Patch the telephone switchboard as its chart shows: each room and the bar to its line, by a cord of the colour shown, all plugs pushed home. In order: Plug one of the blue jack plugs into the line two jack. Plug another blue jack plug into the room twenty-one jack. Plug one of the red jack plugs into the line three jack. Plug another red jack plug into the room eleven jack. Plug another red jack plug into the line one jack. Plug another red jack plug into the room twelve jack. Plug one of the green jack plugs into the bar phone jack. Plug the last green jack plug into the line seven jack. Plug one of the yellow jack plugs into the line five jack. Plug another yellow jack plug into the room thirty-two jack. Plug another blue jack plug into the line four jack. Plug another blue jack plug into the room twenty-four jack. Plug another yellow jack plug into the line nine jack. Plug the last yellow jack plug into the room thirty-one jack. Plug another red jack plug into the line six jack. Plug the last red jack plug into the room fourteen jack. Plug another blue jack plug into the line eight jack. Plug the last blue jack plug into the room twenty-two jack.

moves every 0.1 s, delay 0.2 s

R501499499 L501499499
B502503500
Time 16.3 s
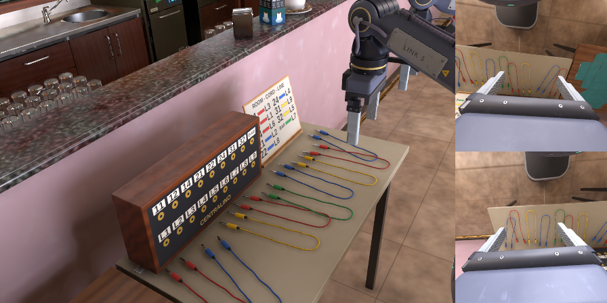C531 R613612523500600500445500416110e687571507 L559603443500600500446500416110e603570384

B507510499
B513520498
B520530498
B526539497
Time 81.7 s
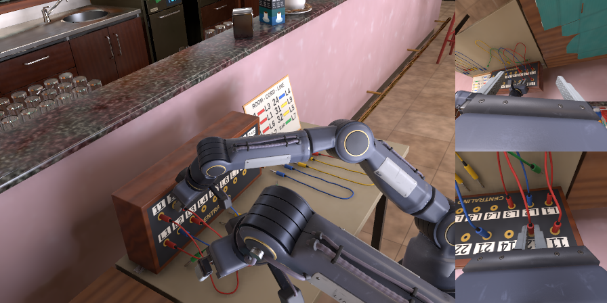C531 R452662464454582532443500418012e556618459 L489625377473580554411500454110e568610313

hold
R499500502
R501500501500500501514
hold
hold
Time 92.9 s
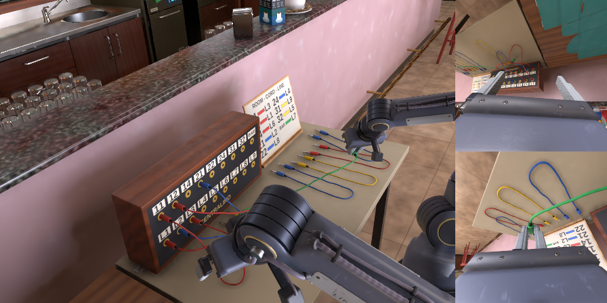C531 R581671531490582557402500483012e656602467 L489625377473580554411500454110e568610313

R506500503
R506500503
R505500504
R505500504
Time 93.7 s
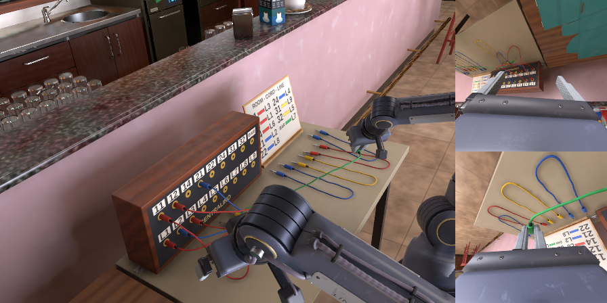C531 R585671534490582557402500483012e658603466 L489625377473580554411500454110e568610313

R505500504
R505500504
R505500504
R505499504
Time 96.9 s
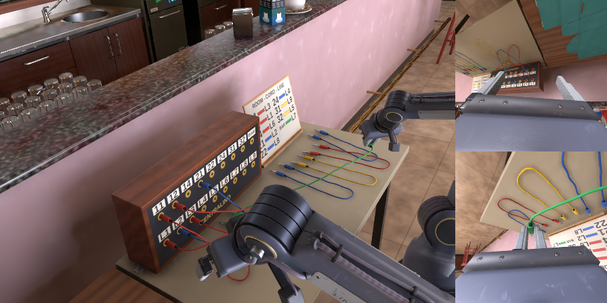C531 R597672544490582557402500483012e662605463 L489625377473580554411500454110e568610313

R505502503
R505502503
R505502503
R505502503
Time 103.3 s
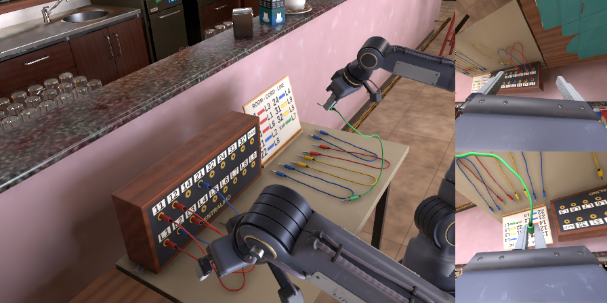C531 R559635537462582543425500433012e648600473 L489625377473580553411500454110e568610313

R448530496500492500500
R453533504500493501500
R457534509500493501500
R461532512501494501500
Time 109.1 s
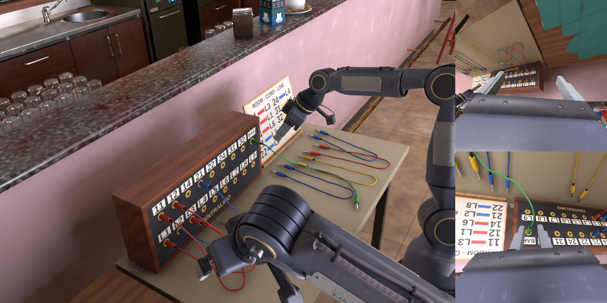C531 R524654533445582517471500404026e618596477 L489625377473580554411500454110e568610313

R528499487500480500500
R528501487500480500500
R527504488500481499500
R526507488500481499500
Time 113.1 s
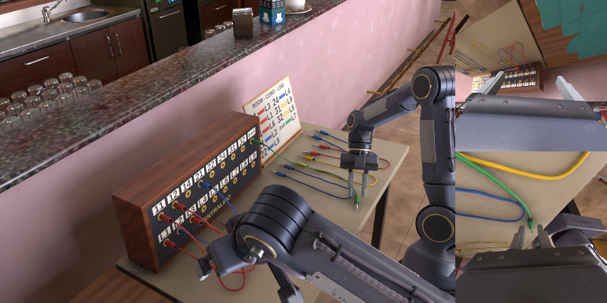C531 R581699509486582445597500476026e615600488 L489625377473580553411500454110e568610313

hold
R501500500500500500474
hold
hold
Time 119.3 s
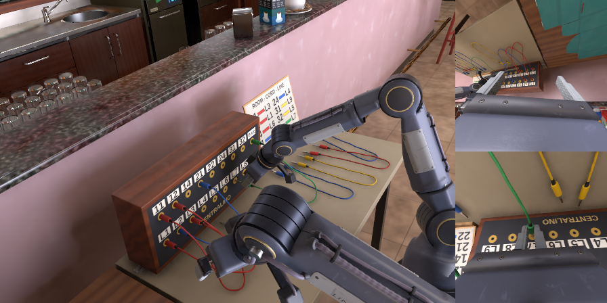C531 R496685516453582533443500418012e590601478 L489625377473580554411500454110e568610313

R496499504
R496499504
R495499505
R495499505
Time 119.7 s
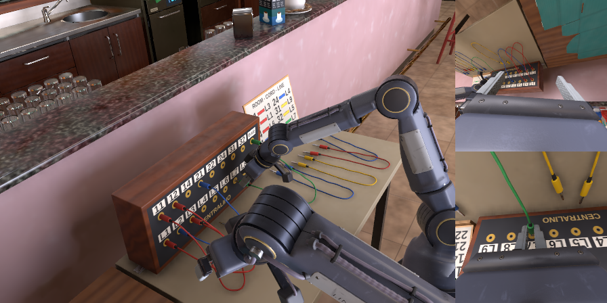C531 R494685517453582532443500418012e589602479 L489625377473580554411500454110e568610313

R495499505
R494499506
R492499507
R491499508
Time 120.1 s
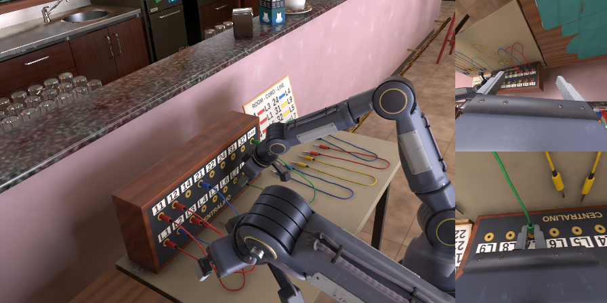C531 R493685518454583532443500418012e587603480 L489625377473580554411500454110e568610313

R490499509
R493499507
hold
R497499504
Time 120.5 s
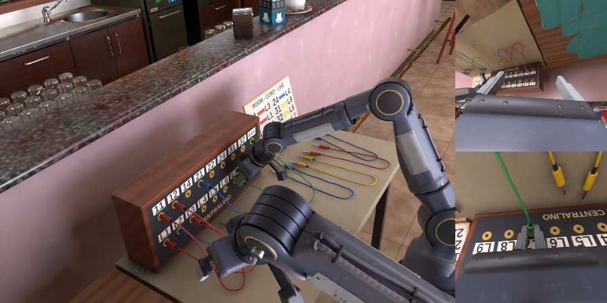C531 R490685519454583532443500418012e586604481 L489625377473580554411500454110e568610313

hold
hold
R498499503
R500499501501500501514
R501499501
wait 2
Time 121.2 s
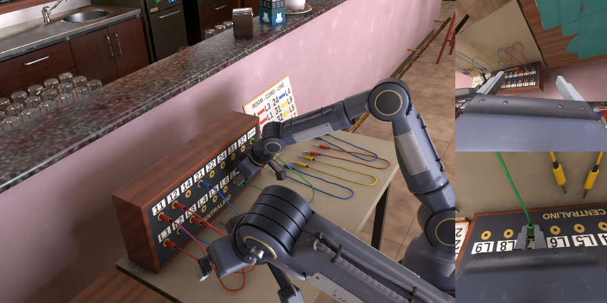C531 R490685520454583532443500418012e586604481 L489625377473580554411500454110e568610313

hold
hold
R507491495
R513482490500500500480
R518472487501499501500
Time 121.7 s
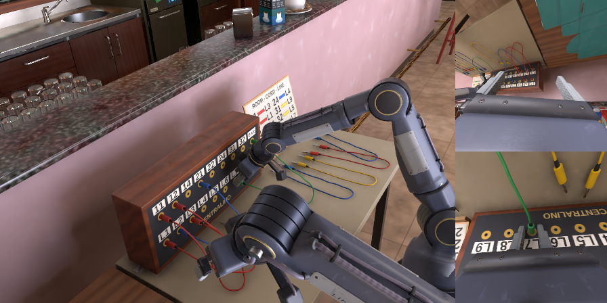C531 R490685520453582533443500418026e586604480 L489625377473580553411500454110e568610313

R519468484502498503500
R514472475503496506500
R507482466504494507500
R494505464505494507500
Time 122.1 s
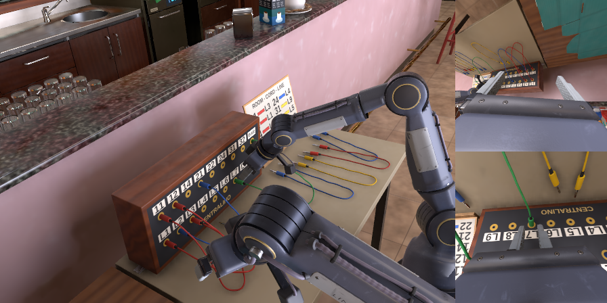C531 R496675515451581533444500417022e596599477 L489625377473580554411500454110e568610313

R484526465505495507500
R481541467504495506500
R483544471503496506500
R487542477502497504500
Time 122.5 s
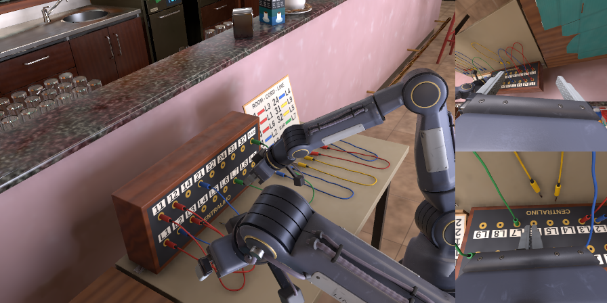C531 R495676501440573534451500413002e598596470 L489625377473580553411500454110e568610313

R489535481501499502523
R489520483
R489505484
R493499490
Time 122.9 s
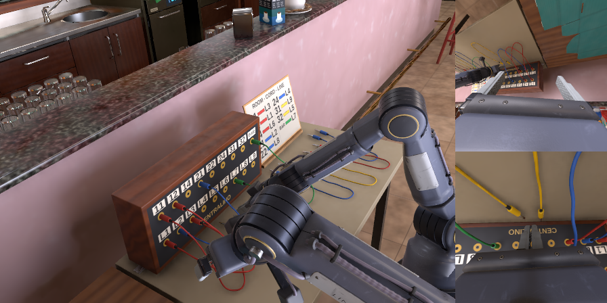C531 R489693490435568533455500411002e579600446 L489625377473580553411500454110e568610313

hold
hold
R501499500
hold
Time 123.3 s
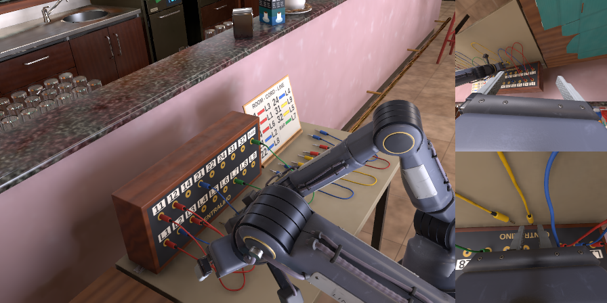C531 R486695486435568533454500411025e576602441 L489625377473580554411500454110e568610313

hold
R498506502500497500500
R496513504500494500500
R496516504500495500500
R498514502
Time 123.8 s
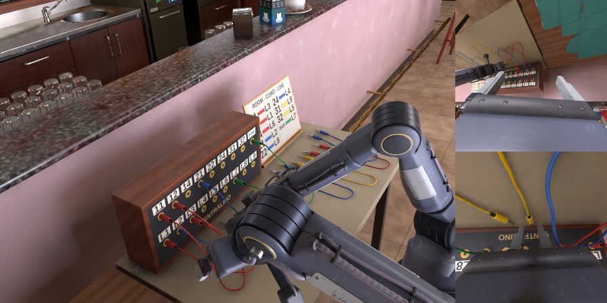C531 R485697486434568532457500410025e575602441 L489625377473580554411500454110e568610313

R499507501
R501502501
hold
R502500500500500500474
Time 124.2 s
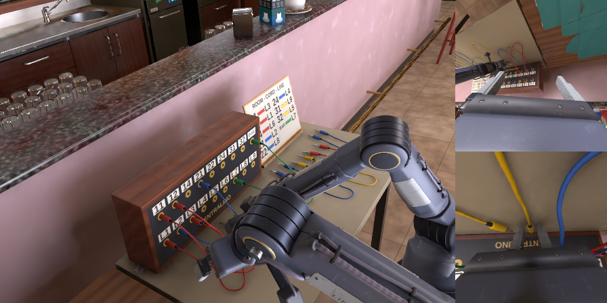C531 R484701487433568530460500408025e569607436 L489625377473580554411500454110e568610313

hold
hold
hold
hold
hold
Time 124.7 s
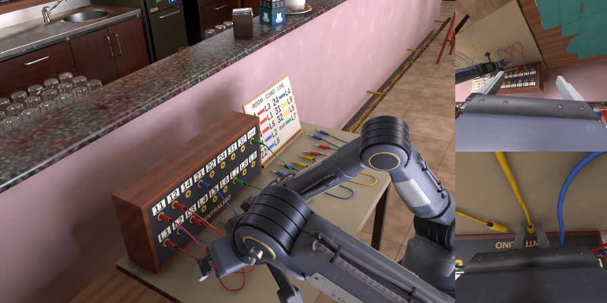C531 R484702487433568530460500408013e569607436 L489625377473580554411500454110e568610313

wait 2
R501490500499502500500
R500479500499506500500
R497469501500510501500
R495466501501512500500e523487535
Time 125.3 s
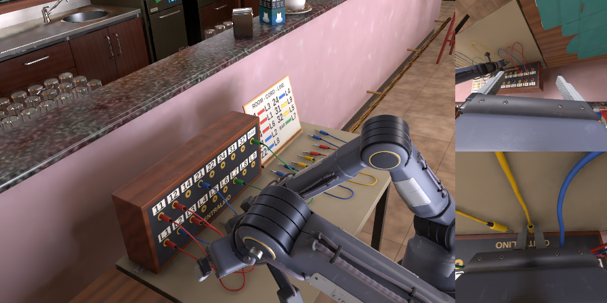C531 R484701487434569530459500409012e570606438 L489625377473580554411501454110e568610313

R494469501500510500500e516492528
R495477502500507500500e509496516
R497487502500504500500e503499506
hold
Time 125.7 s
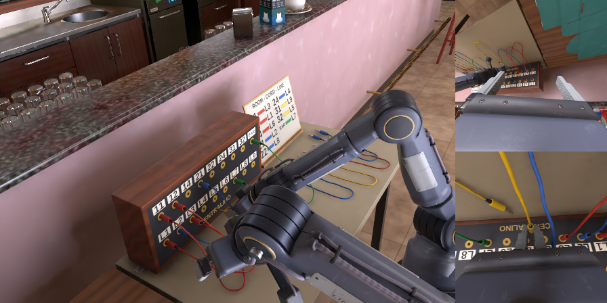C531 R482688487439568539446500416012e579600452 L489625377473580554411500454110e568610313

hold
R501499500
hold
hold
R501499501
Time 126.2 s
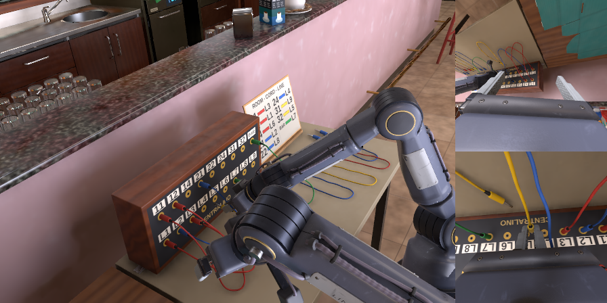C531 R481685487440569542443500418012e580600454 L489625377473580554411500454110e568610313

R502499503500498500500
R503499505
R503499506500497500500
R503499505500497500500
R503499505500497500500
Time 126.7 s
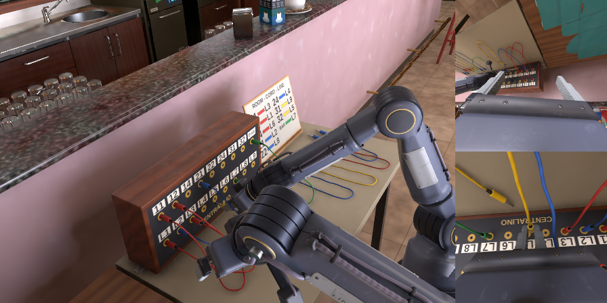C531 R481685489439569540445500417012e580600455 L489625377473580554411500454110e568610313

R503499506
R503499506500498500500
R501499505500498500500
R499499505
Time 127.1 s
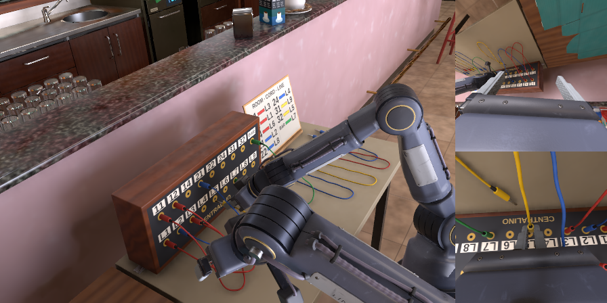C531 R482684491438569538448500415012e582599458 L489625377473580554411500454110e568610313

R497500504
R496500503
R496499503
R495498505500499501500
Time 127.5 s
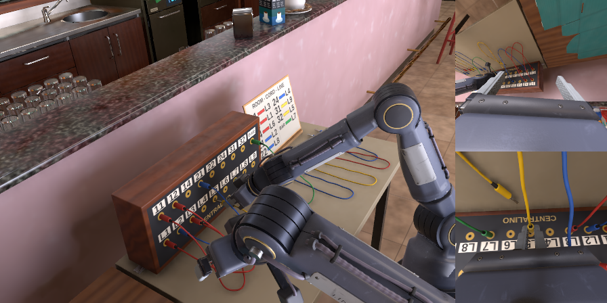C531 R481685493438569537449501414012e582600460 L489625377473580554411500454110e568610313

R493498506
R491499508
R489499509
R487498510
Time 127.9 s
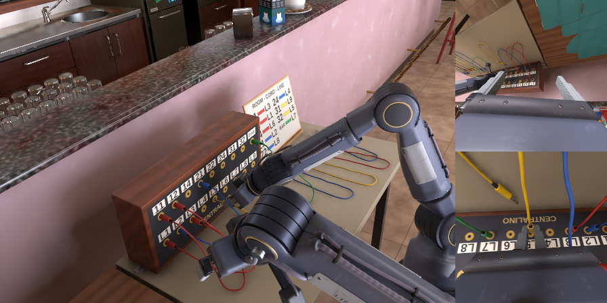C531 R481685493438570536450500414012e581600462 L489625377473580554411500454110e568610313

R499499501501500502500
hold
hold
hold
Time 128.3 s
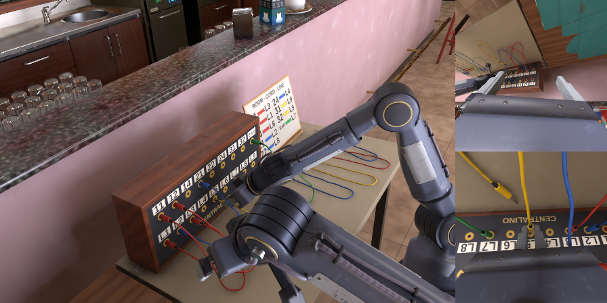C531 R481684493438570536450500414012e582600463 L489625377473580554411500454110e568610313

hold
hold
R502498500500500501500
R505498498
R506498496
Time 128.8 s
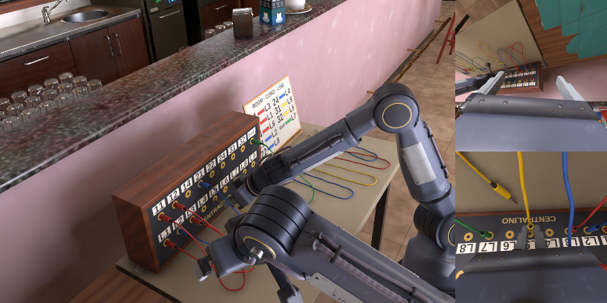C531 R481685492438569536450500413012e581600461 L489625377473580554411500454110e568610313

R506499497
hold
R502499499
R501499499
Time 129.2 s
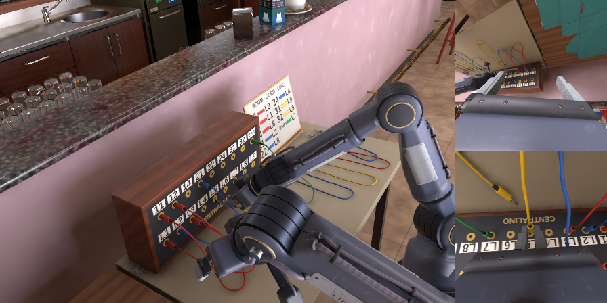C531 R483685492437569536450500413012e583599460 L489625377473580554411500454110e568610313

hold
hold
R500499501
R499499503
R498499504
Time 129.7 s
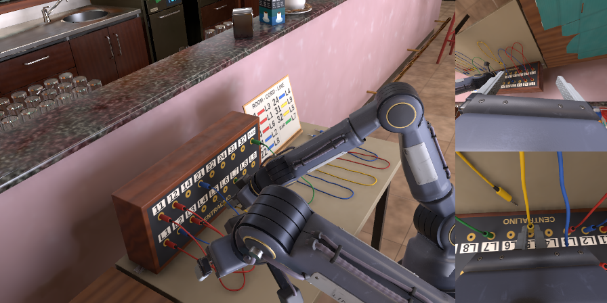C531 R483685491437569536450500413012e583599460 L489625377473580554411500454110e568610313

R497499504
R497499504
R496499504
R496499504
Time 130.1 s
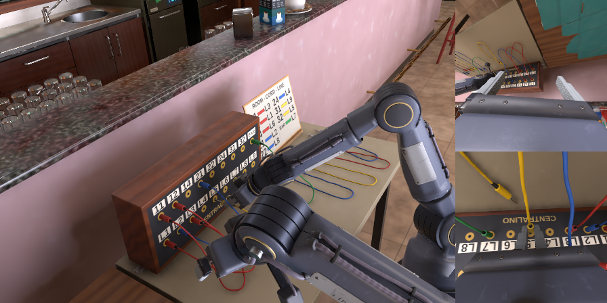C531 R481684493437569536450500414012e582600461 L489625377473580554411500454110e568610313

R494499506
R492499508
R490499509
R488499511
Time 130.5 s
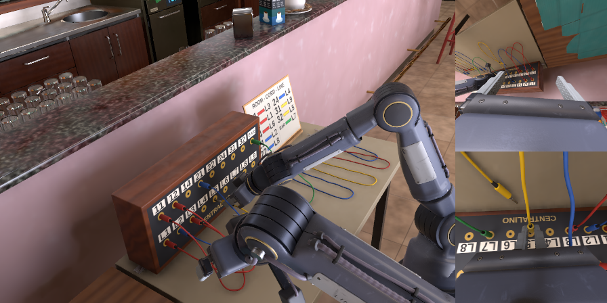C531 R481684493438570536450500413012e582600462 L489625377473580554411500454110e568610313

R500500502501500501500
hold
hold
R499499501500500501500
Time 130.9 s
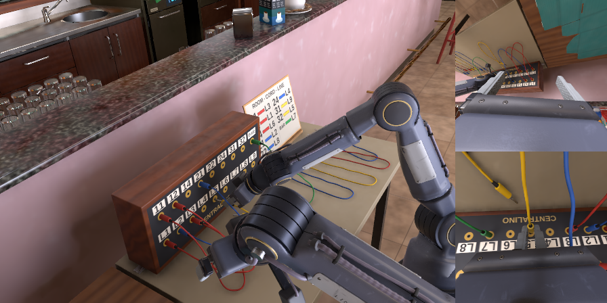C531 R481684493438570536450500413012e582600464 L489625377473580554411500454110e568610313

hold
hold
R502499500501501502500
R504499499
R506499499
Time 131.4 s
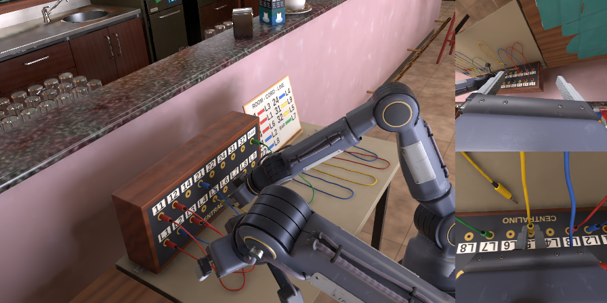C531 R481685493438570536450500413012e582600462 L489625377473580554411500454110e568610313

R506499501
R505499501
hold
hold
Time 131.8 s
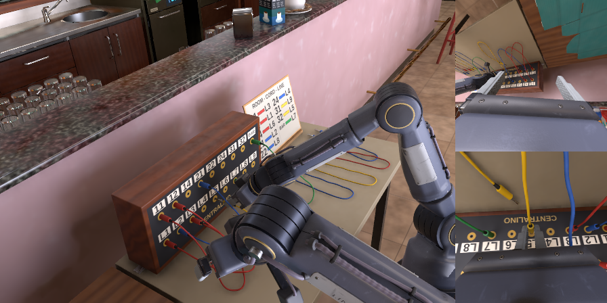C531 R482684493437568537449500414012e582599460 L489625377473580554411500454110e568610313

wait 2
R500500500500501500500
R498500500499504499500
R497500500499507499500
R496500501499505499500
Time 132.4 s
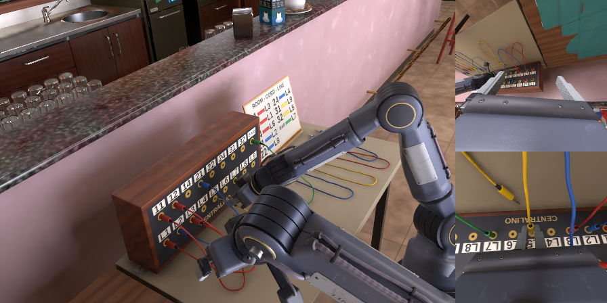C531 R483684493437569537449500414012e583599460 L489625377473580554411500454110e568610313

R496499502500502500500
R497499504
R496499504
R496499505
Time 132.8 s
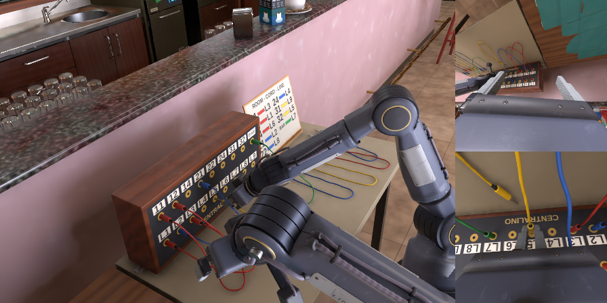C531 R481685493441570540443500418012e580600459 L489625377473580554411500454110e568610313

R496499504
R496499504
R495499505
R494499505
